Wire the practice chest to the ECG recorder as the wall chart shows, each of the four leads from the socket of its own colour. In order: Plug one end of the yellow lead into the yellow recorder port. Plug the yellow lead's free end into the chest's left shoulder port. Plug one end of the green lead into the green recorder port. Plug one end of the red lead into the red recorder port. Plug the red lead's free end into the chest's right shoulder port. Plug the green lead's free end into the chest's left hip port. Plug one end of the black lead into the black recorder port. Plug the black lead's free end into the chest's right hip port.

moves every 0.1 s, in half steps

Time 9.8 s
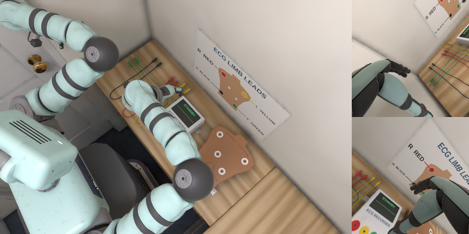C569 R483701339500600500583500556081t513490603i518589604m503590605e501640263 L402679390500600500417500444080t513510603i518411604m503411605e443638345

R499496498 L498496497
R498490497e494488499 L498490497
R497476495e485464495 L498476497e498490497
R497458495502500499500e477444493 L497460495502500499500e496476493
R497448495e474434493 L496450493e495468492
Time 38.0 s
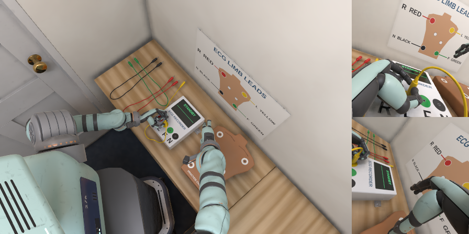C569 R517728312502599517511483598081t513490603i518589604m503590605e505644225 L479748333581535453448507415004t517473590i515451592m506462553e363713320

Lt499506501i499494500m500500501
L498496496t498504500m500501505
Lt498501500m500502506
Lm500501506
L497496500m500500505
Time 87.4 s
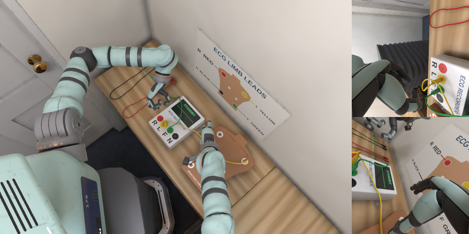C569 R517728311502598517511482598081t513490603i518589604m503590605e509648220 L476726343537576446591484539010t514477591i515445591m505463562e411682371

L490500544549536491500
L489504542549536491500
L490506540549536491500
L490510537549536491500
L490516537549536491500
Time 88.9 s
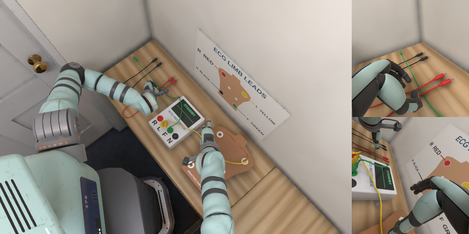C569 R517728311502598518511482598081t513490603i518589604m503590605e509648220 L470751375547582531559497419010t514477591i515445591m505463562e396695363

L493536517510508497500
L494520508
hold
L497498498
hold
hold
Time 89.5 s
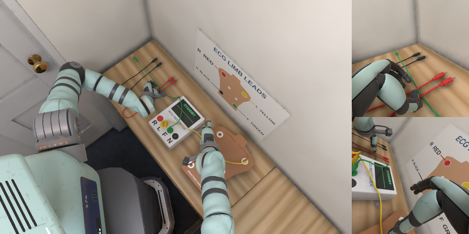C569 R517728311502598518511482598081t513490603i518589604m503590605e509648220 L469757378549581533556500417010t514477591i515445591m505463562e396695364

hold
L517504507499498502500
L534512518496498505500
L542514521496498505500
L540516520496498505500e546508502
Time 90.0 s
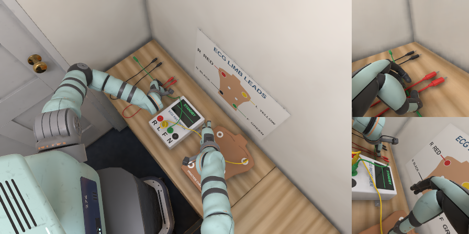C569 R517728311502598517511482598081t513490603i518589604m503590605e509648220 L476760382546583532557500418010t514477591i515445591m505463562e402697363

L533520517498498503500e546502504
L523524512499498502500e537504500
L514522508
L508514503
L507506498
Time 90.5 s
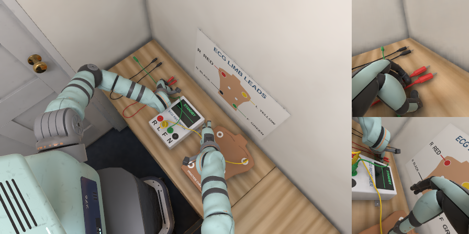C569 R517728311502598518511482598081t513490603i518589604m503590605e509648220 L482767385545584532558500419010t514477591i515445591m505463562e411699363

L512500494500496500500
L516496499
L514496505500496500500
L509500504
L502504501
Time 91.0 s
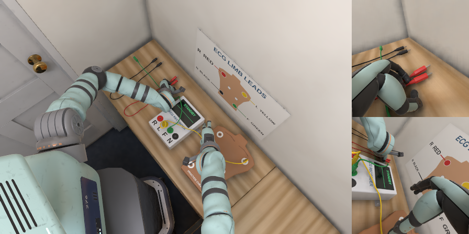C569 R517728311502598518511482598081t513490603i518589604m503590605e509648220 L485767386544584533561500420010t515476590i515445591m505463562e414701362

hold
Li499499501
hold
hold
L500500507500496500500t500495501i500504501
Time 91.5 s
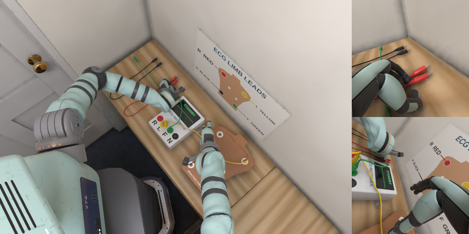C569 R517728311502598518511482598081t513490603i518589604m503590605e508648220 L485767386543584533561500421010t515477590i515445591m505463562e414701362

L501500513500494500500t500495500
L500498510i501504500
Li500505500
hold
Li500504500
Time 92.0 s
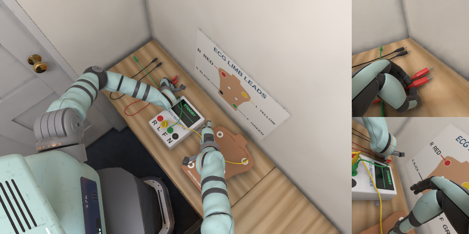C569 R517728311502598518511482598081t513490603i518589604m503590605e508648220 L485767388543584534563500422001t515472590i515452591m505463562e415700362

Lt500498500i501505500
Lt500497500
L500492497t499496500i500502500
L500484497t500498499i500502499
L497474498t500495498i501505497m500500498
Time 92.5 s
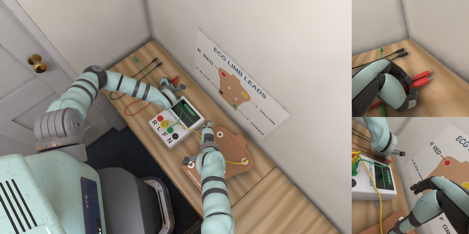C569 R517728311502598518511482598081t513490603i518589604m503590605e509648220 L485765388543584534563500422000t515470591i515453592m505463562e415700362

L495468496t501496498m500500497
L496476495t500497498i500504498
Li500503499m500500497
L498496499m500500497
hold
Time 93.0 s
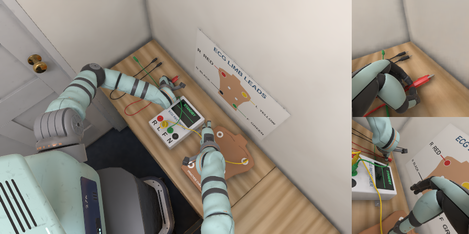C569 R517728311502598518511482598081t513490603i518589604m503590605e509648220 L485762388543584534563500422000t514470590i516455592m506463558e414698363

hold
hold
L493474492498496499500t501496499i501504498m500500498
L489450487491490498500
L487432483478478493500t501495498i501505497m500500498
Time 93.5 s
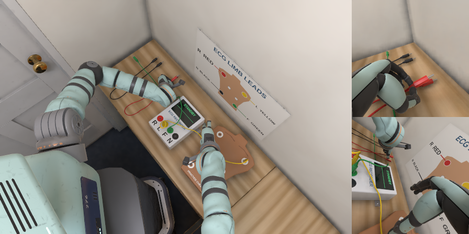C569 R517728311502598518511482598081t513490603i518589604m503590605e509648220 L484755386542585532567495426000t515470591i516455592m506463556e412697364

L487422481464466488500t501494497i501506497m500500498
L485420479457460488500t501493496i501507496e491476513
L485422479457458488500t501492496m500499498e495466516
L487424481455456487500t501491496i502508496
L487428481454456488500t501490496i502509495
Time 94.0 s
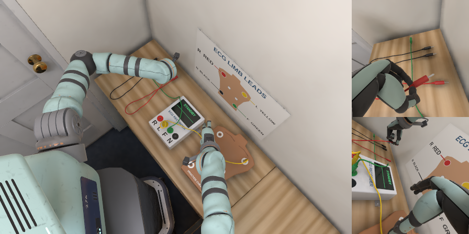C569 R517728311502598518511482598081t513490603i518589604m503590605e509648220 L480735381544589513586462465000t514469590i516456592m506462553e409687369

L485434477454458488500
L484438471454456488500
L480444463454456488500t502490495
L478454456453456486500
L478466449453456486500e456494495
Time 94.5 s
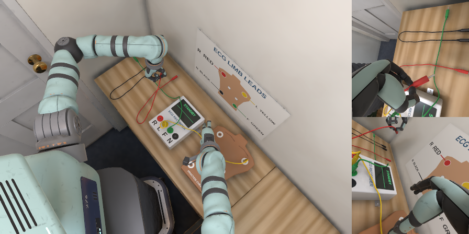C569 R517728311502598518511482598081t513490603i518589604m503590605e509648220 L476721371554584496583448520000t514469590i516456592m506462553e402673373

L476476445452458487500e451514489
L475488439452458487500
L475494437454456488500
L473500435455456487500
L474506434453456486500
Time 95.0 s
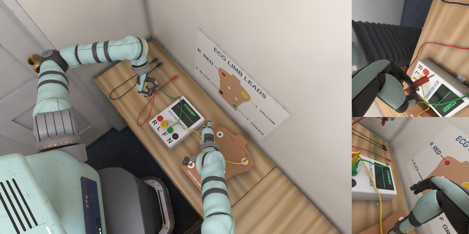C569 R517728311502598518511482598081t513490603i518589604m503590605e509648220 L469719354568572487558459571000t514469590i516456592m506462553e386681367

L476514435453458486500
L479528437455458487500
L485550449454458488500t502492496i502508495
L495566464455460487500t501495497i501505497
L509566474464466488500t501495498
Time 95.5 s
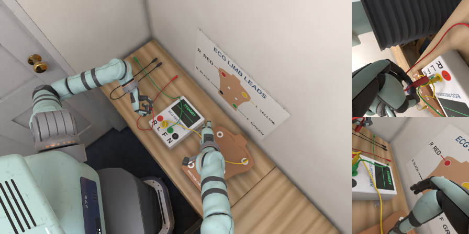C569 R517728311502598518511482598081t513490603i518589604m503590605e509648220 L467732341581557488520491598000t514469590i516456592m506462553e371703345

L523558482473474493500t501494497i501506497
L531536488t501493497i501507496
L532514494497496500500t501492496
L520502497t501493497
Lt501495498i501505498
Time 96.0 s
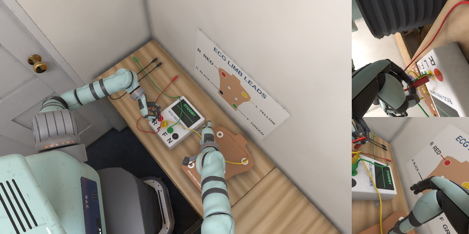C569 R517728311502598517511482598081t513490603i518589604m503590605e509648220 L474739339583555491511500599000t514469590i516456592m506462553e375712338

hold
hold
Li501505497
L500496497
L505498496494500495500
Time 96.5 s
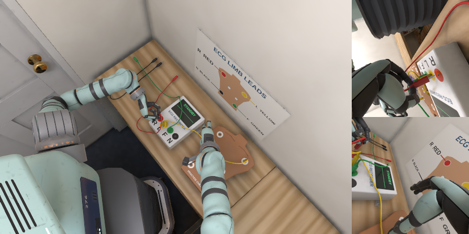C569 R517728311502598518511482598081t513490603i518589604m503590605e509648220 L474739339583554490511501599000t514470591i516455592m506462553e375712338

L511504496482498487500
L511508496481498486500
L505508496
L500506497498500499500
L497506498
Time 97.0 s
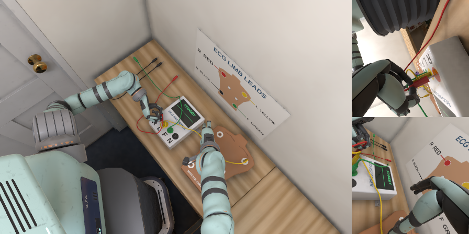C569 R517728311502598518511482598081t513490603i518589604m503590605e509648220 L476741339587547486511510599000t514470591i516455592m506462553e378716335

L496506499
L494504498
L494502498
L493502500
Lt502494497i501506496
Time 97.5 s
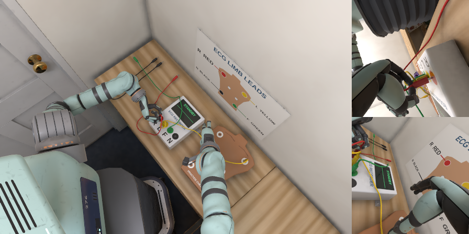C569 R517728311502598518511482598081t513490603i518589604m503590605e509648220 L475743339587547486511510599000t513469590i516455592m506462553e377716334

L497502498t503493497i502507496
Lt503492496i502508495
L498500499t503491496i502509495
Lt502490495i499510493
Li499510494
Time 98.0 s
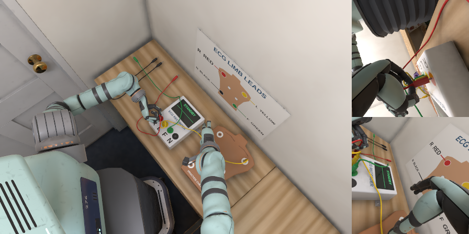C569 R517728311502598518511482598081t513490603i518589604m503590605e509648220 L475743339587547486511510599000t514468590i516456592m506462553e377716334

Lt502492497i502508495
Lt501496499i500506497
Li501505498
L498496499i501505497
L496496499
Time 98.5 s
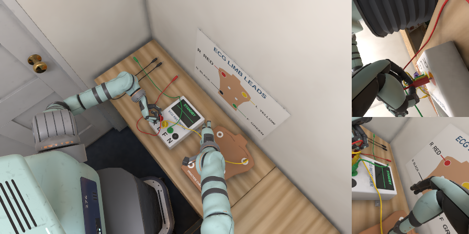C569 R517728311502598518511482598081t513490603i518589604m503590605e509648220 L474743339587547486511510599000t514469590i516455593m506462553e377716334

L494498501
L497500500
L498502499
L500506500t502495498
L500508500t502494497i501507496
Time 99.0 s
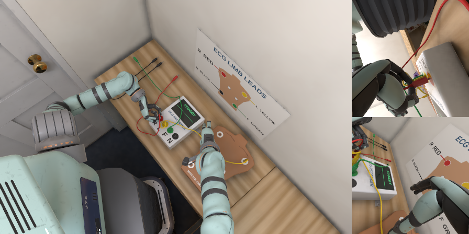C569 R517728311502598518511482598081t513490603i518589604m503590605e509648220 L474744339587547486511510599000t513469590i516455592m506462553e377716334

L499510502t503493496i502508495
L499510502t503492496i502509495
L499512502t503491496i502510494
Li501511494
Lt503491496
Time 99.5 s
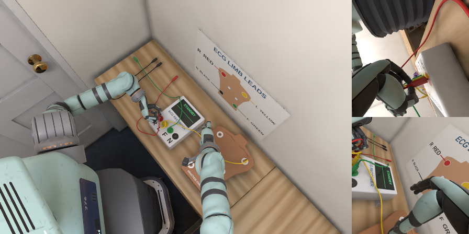C569 R517728311502598518511482598081t513490603i518589604m503590605e508648220 L474745340587547486511510599000t513468589i516455591m506462553e378716334

hold
L499510502
hold
hold
L500512500
L502512501
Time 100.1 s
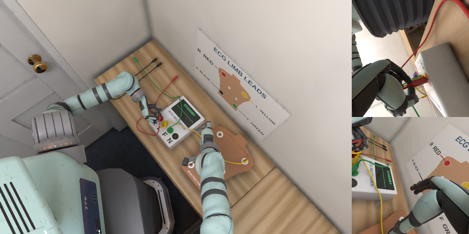C569 R517728311502598518511482598081t513490603i518589604m503590605e508648220 L474745339587547486511510599000t513468589i516455591m506462553e378717334

L500508503
L499508502
L499510502
hold
hold
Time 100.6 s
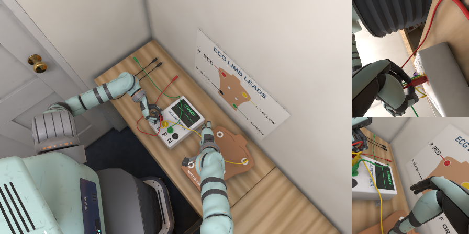C569 R517728310502598518511482598081t513490603i518589604m503590605e508648220 L475746340587547486511510599000t513467589i516455592m506462553e379717334

hold
L496500499t503494497i502509495
L495492496t502495498i501508496
L495490496t502496499i501507497
L495488496t501497499i501506497
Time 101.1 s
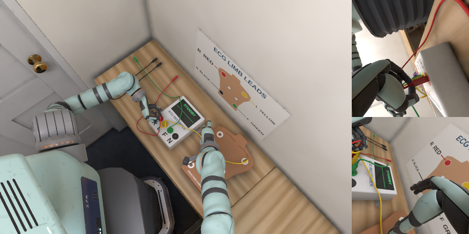C569 R517728311502598517511482598081t513490603i518589604m503590605e508648220 L474745340587547486511510599000t514468590i516455592m506462553e378716334

L496486495i501505497
L498486496t500497499m500500501
L497490498i501504498
Lm500501502
hold
Lm500500502
R499496494
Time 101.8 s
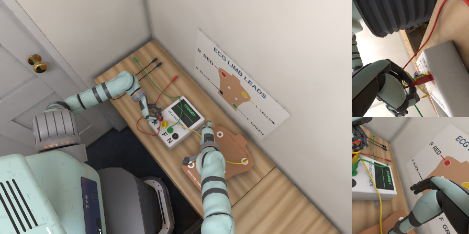C569 R517728311502598518511482598081t513490603i518589604m503590605e509648220 L475743339587547486511510599000t515468591i516457592m506463555e377716334

R516498489504502498500 Lt500500499i500499498m500500503
R533498482510504497500 L494494498t500505500i499493499m500500505
R551500471518508496500 L480490500t500508500i499489499m500501506
R567500463525512493500 L463482503t500508501i498489500
R578500458530516493500 L458464504502502501500t500505500i499493500
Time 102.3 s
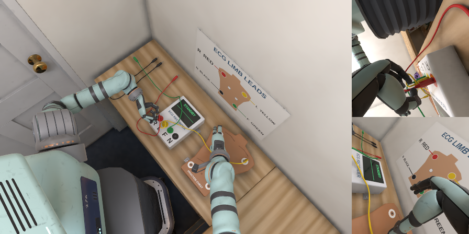C569 R529728306507595529516470594081t513490603i518589604m503590605e514660207 L470742340587547486511510599006t515474591i515447591m506464561e374714334

R582502459533516492500 L460444508508508503500i499498500
R585504459533516492500 L475440517522522507500
R584504460533516492500 L494446525534534511500
R577504463529516491500 L507456535541540512500
R567504467523512492500 L513468539542542514500
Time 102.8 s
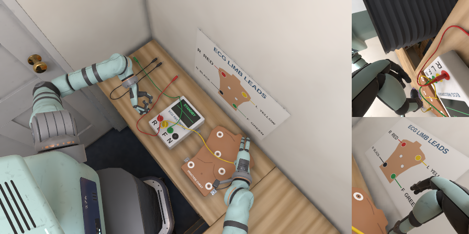C569 R552729296519583553526444578081t513490603i518589604m503590605e512682191 L465728346579558479533488594009t515476590i514445591m506464562e373699350

R552502474518508496500 L514482542542540514500
R536500482512506497500 L514490542545540513500
R517496490507504498500 L513496539545540513500
R504496495 L512500538542540514500e560460540
L513502537542540514500
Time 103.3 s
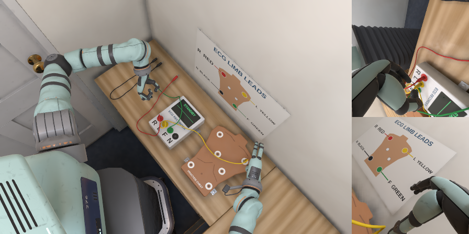C569 R561730293524577560528436571081t513490603i518589604m503590605e510686190 L469727358561576479568462562009t515476590i514445591m506464562e389684366

L513504537545540513500
L512508534545540513500
L512514531545540513500
L511518528545540513500
L509522524542540514500
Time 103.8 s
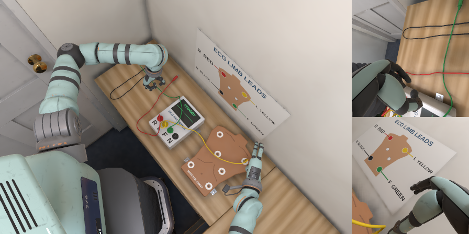C569 R561730293524577560528436571081t513490603i518589604m503590605e510686190 L472732368545589493589456513009t515476590i514445591m506464562e402679372

L508526523542540514500e537522497
L508528523545540513500e530532493
L507532520543540512500e524538488
L508536516543540512500e517546483
L505542514545540513500
